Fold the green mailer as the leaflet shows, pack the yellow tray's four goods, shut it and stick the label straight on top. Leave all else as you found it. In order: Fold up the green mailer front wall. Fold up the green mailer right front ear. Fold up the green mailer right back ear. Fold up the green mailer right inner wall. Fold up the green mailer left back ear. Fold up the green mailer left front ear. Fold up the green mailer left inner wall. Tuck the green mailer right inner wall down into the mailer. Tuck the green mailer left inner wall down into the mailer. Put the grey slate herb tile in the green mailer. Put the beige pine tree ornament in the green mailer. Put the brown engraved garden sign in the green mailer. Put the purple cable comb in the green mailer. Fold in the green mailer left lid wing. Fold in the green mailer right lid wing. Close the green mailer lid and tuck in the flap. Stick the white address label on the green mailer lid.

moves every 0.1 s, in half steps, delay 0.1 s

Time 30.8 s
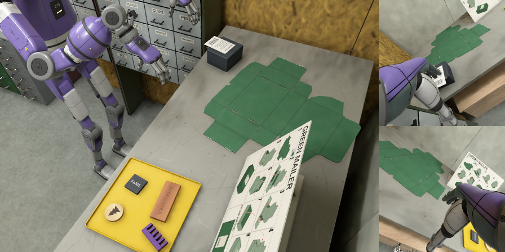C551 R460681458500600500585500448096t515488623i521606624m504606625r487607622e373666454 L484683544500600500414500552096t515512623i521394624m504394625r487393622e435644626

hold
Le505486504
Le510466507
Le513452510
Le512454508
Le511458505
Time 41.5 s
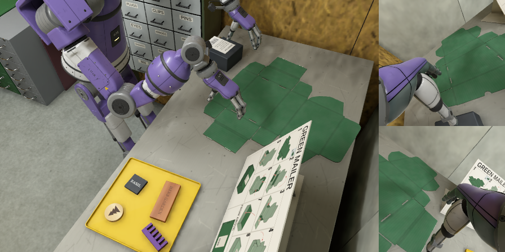C551 R521689424500600500586500450096t515488623i521606624m504606625r487607622e439684428 L543692510500600500414500550096t515512623i521394624m504394625r487393622e501629594

hold
Le503484497
hold
Le504480495
Le507478494
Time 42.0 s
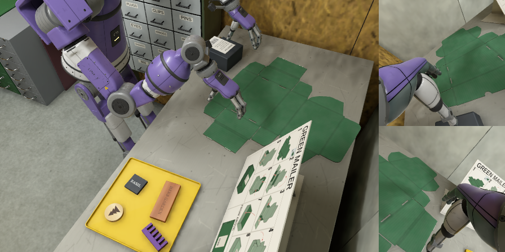C551 R521689424500600500586500450096t515488623i521606624m504606625r487607622e439683428 L544691510500600500414501550096t515512623i521394624m504394625r487393622e502625594

L501498498e507474494
Le504484495
hold
hold
hold
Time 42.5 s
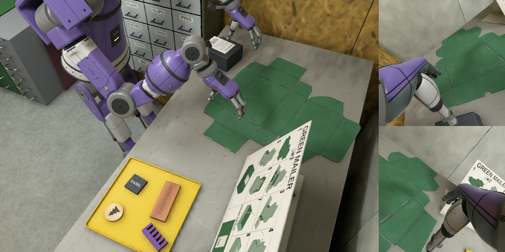C551 R521689424500600500586500450096t515488623i521606624m504606625r487607622e439683428 L544691510500600500414500550096t515512623i521394624m504394625r487393622e503620593

hold
hold
R525514531500496500500e512490492 L515490482500514500500
R550528564500492500500e526478486 L529482465500528500500
R563534579500488500500e537468486 L536478455500536500500
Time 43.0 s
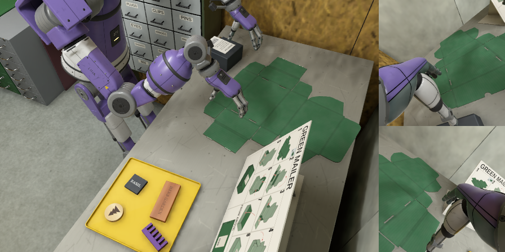C551 R524691428500600500587501451096t515488623i521606624m504606625r487607622e439683427 L545690508500600500417500556096t515512623i521394624m504394625r487393622e503620592

R564532577501488498500e540464494 L535476457500536500500
R562532577501490498500e543470517 L532478458500534500500
R560534580501490498500e543480541 L532480459498534499500
R563536584501488498500e545476547 L533486462498536499500
R564536582501488498500e548462535 L535488467498536499500
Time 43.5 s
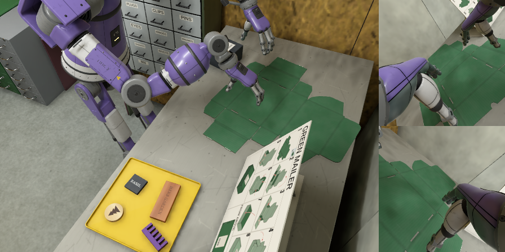C551 R540700449499600500592501460096t515488623i521606624m504606625r487607622e450675430 L554685496500600500439500579096t515512623i521394624m504394625r487393622e510615583

R557546572501490498500e546456525 L533494471500536500500
R545560560501492498500e538460522 L532500473500534500500
R528574539e526470514 L533504476500536500500
R512580517501498498500e514482504 L531510481500536500500
R504566502e507492499 L529516485498536499500
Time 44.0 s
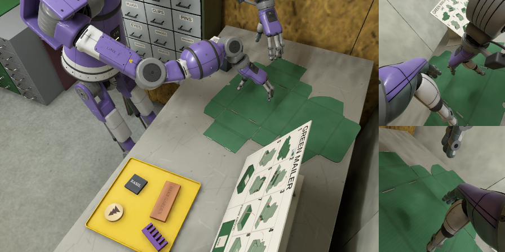C551 R552716463499600499594500466096t515488623i521606624m504606625r487607622e461665437 L563684489499600500468500595096t515512623i521394624m504394625r487393622e516615572

R500544500e504494500 L531518485498534499500
R500530500e502496501 L530518487501534498500
R500524500e503496503 L527516488501534498500
R500516500 L517514492500522500500
R500506500
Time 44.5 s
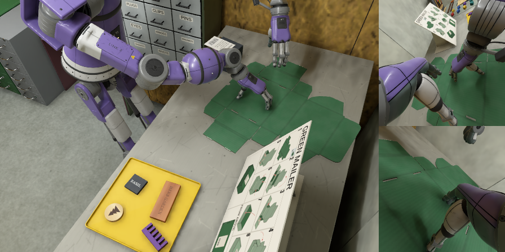C551 R552726463501600500594499467096t515488623i521606624m504606625r487607622e462663437 L570689486500600500498500600096t515512623i521394624m504394625r487393622e521623561

hold
hold
hold
R500510500
R500516500m501501501
R497518501m501502501
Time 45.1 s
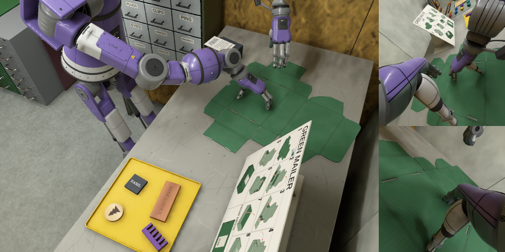C551 R553726463501600499594498466096t515488623i521606624m504605625r487607622e462663437 L570689486500600500499500600096t515512623i521394624m504394625r487393622e522624559

R497520501
R498522499m501503501
Rm502503501
L504500500
hold
Rm503504501
Rt501501501
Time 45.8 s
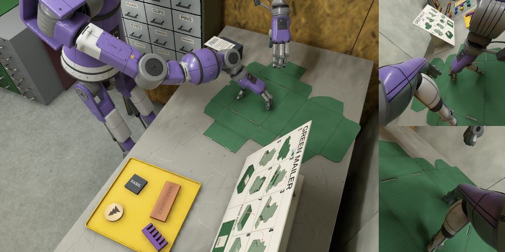C551 R553726463503600499594497466096t514487623i521606624m503605625r487607622e462664438 L570689486500600500499500600096t515512623i521394624m504394625r487393622e522624559

Rt502502501m503505501
hold
R494522499m503505501
R479522502504502506500
R463522503504506506500m503505501
R454524503501508507500m502502500
R447522505500508504500t501496499m500496501
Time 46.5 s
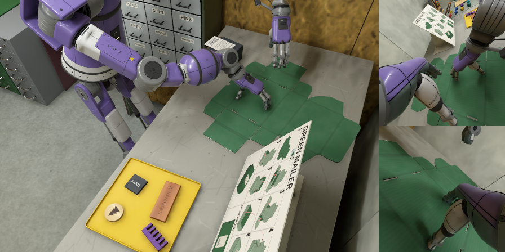C551 R550726464502600500593498464096t515492624i521606624m506613625r487607622e461665435 L571689486500600500499500600096t515512623i521394624m504394625r487393622e522624559

R446522504501510503500t501495499m499492501
R450524504499510502500t500494498m499490502
R467522500t500494498m498488502
R481522498m498487502
Rt499496498m497487502
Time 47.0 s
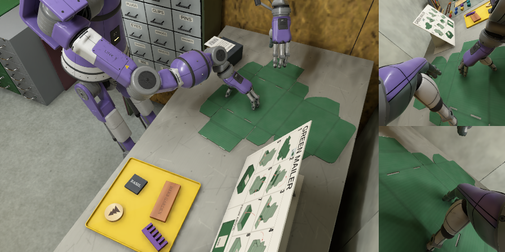C551 R540726465501600500591499458096t516489623i521606624m507614624r487607622e456670431 L570689486500600500499500600096t515512623i521394624m504394625r487393622e522624559

Rm497486503
R489518499t498497499m497486503 L500506496500502500500
R489502499m497485503 L501538474500508500500
R488482503t499499500m497485503 L502572452500514500500
R480460515t499501500m498488502 L503592446500516500500
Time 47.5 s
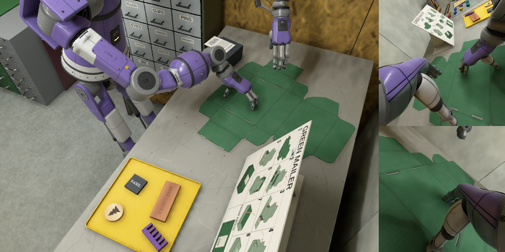C551 R539726465502600499591498458096t515485622i521606624m504607625r487607622e455670430 L570692484500600500501500600096t515512623i521394624m504394625r487393622e522626556

R469444530502502501500t500510503i500497501m500495500r500497500 L503596455501516498500
R451462546499512497500t500515502i500492501m501497498r500492500e498504505 L501600474
R438488560496520494500t500518502i500489501m502494499r500488500e495518526 L499598488
R432508568494524493500i500488500m501489499r500488500e500518538 L500576500498500499500
R438512564496524494500t500511500i500489500m500488500r500488500e504512539 L500550500
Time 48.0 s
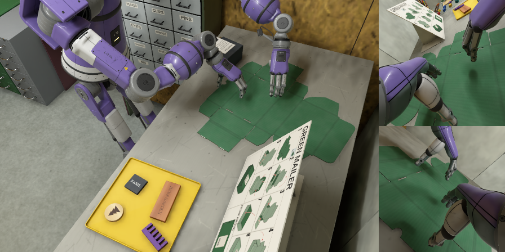C551 R529717474503600499587496451080t515500625i521597626m504593625r488598622e454671431 L571717474500600500512500599096t515512623i521394624m504394625r487393622e522642538

R460510539t500511500i500489500m500489500r500488500e503506528 L500536500
Rt500504500i500489500m500495500r500488500e500502513 L500528500
R497502501499502502500t500503500i500496500m500497500r500495500 L500518500
Rt500502500i500496500m500499500r500496500
R499502502500500500500
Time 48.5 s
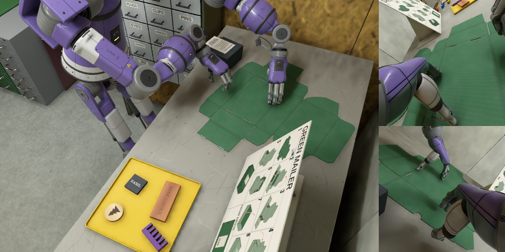C551 R521719483506600496581493442053t515512625i521581626m504579625r488581622e455673436 L571726474500600499512501599096t515512623i521394624m504394625r487393622e520648532

R500502500m500499500
Rm501500500
Rt501504500i500497500m500499500 L500510500
Rt500501500i500499500m500501500 L500516500
L499520502
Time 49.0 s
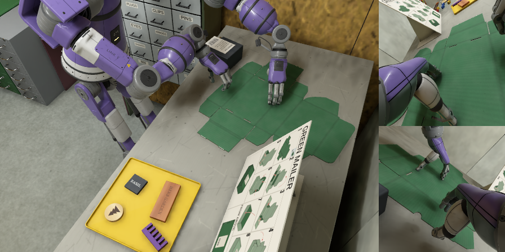C551 R520719483506600496581493442048t515515625i521578626m504578625r488579622e455673436 L571726474500600498512502599096t515512623i521394624m505394625r487393622e519649532

Ri500501500 L499526502
L499528502
L497532503m498498502
Lt499498501m497498502
Lt499497501m497497502
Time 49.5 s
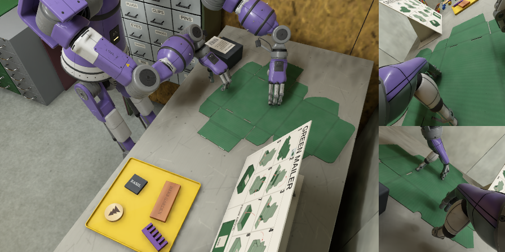C551 R520719483506600496581493442048t515515625i521578626m504579625r488579622e454673436 L571726474500600496511503599096t516514622i521394624m506395624r487393622e519650530

Lt499496501
Lm496496502
Lt499495501
Rt500497500i499504501m500495498r500499500 Lt499495502m496496502
Rt500489501i498513501m500482489r500485494 Lm496496502
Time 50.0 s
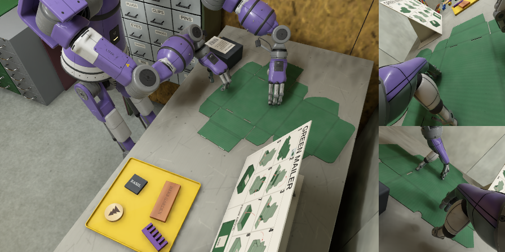C551 R520719483506600496581493442048t515515625i521578626m504579625r488579622e454673436 L571726474501600496512504599096t515514622i521394624m505395625r487393622e519650530

Rt500480500i496520500m501470471r501467476 Lt499494502m495495502
Rt500477498i495520498m502473458r502465457
Rt500484497i496514497m502487466r504480457 Lt498494502
Rm501496481r501496473
Rm500499492r500500488 Lm495495501
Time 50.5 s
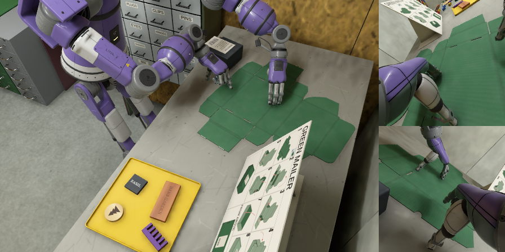C551 R520719483506600496581493442068t515491624i515603625m506545582r490540579e454673436 L571726474501600496512504599096t515513623i521394624m505394626r487393622e519650530

Ri500501500r500500495 Lm494495501
L497534501m494495500
L497536501
Lt498494502m494494500
L497534501
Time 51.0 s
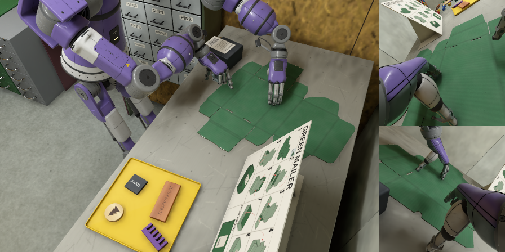C551 R520719483506600496581493442072t515488623i515606624m506544574r490540567e454673436 L571726474500600496512504599096t515514623i521394624m503392625r487393622e519650530

Lm496497501
hold
Lt498493502
hold
Lt498492502
Lm496498501
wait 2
Lt497491503m497498501
hold
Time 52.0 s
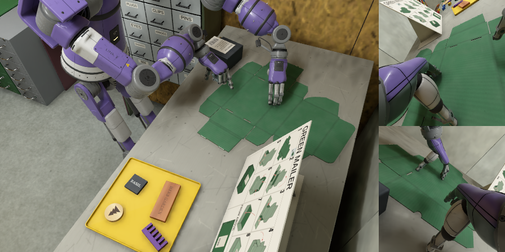C551 R520719483506600496581492442072t515488623i515606624m506544574r490540567e455673436 L571726474500600496512504599096t516514622i521394624m503392625r487393622e519650529

Lm497499501
L497532503t497491503
hold
Lt497490503
R505502498 Lm497500501
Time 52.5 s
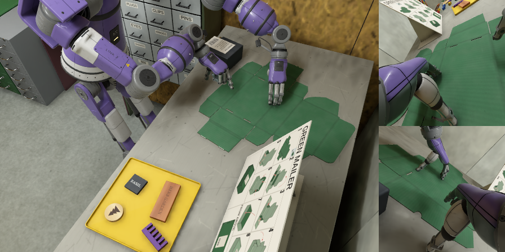C551 R520719483506600496581492442072t515488623i515606624m506544574r490540567e455673436 L571726474500600496512504599096t516513623i521394624m504392625r487393622e519650530

hold
hold
L493532501m497501502
L487532500506502501500
L480532500m497502502
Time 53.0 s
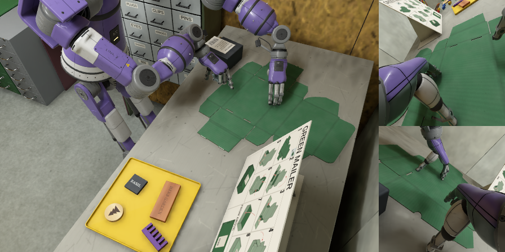C551 R520719483506600496581492442072t515488623i515606624m506544574r490540567e455673436 L571726474501600497511503599096t515513623i521394624m503392625r487393622e519650530

L478532501507504503500m499502502
L476532500m500502502
L471532500507504503500t502490503m503502503
L468532498507506503500t504490503m505502503
L470532499t506491503m506504503
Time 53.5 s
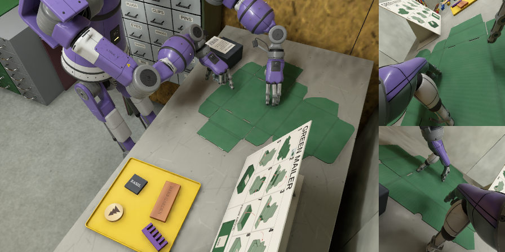C551 R520719483506600496581493442072t515488623i515606624m506544574r490540567e455673436 L569726474502600496512503599096t508512622i521394624m498391625r486393622e520649537

L468532498508508506500t509491503
L467532500t510491503m507507502
L468532503t511491503m508508502
L467532505506506505500t512491503m508509502
L469532506506508505500t513491503m506510502
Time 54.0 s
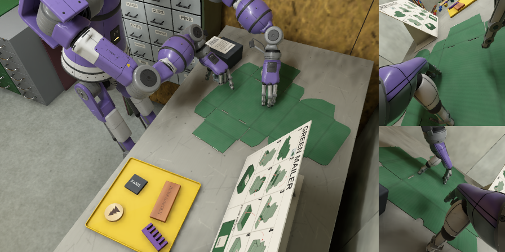C551 R520719483506600496581493442072t515488623i515606624m506544574r490540567e455673436 L565726473502600497514503599096t510512622i521394624m500389625r487393622e520648540

L469532506t513491503m507511502
L469532506506506505500t513491503m507512502
L469532506506506505500t513490503m507512503
L473532507m507513503
L479532508m507513503
